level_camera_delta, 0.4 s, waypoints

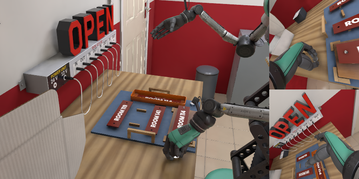R 143 316 1267, -51 39 -77, -72 31 63, 96, tips 15 -12 123, 21 106 124, 4 106 125, -13 107 122, -28 104 102. L 160 616 703, 0 100 0, 99 0 17, 22, tips 15 -28 125, 23 -65 126, 6 -64 126, -10 -40 66, -21 -39 59. Base. Camera 633, 1 45 89, 100 -2 0

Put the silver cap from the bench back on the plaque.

L500486500500498500482t501486496i499507498m500508497r500500497l501500497 B500500500
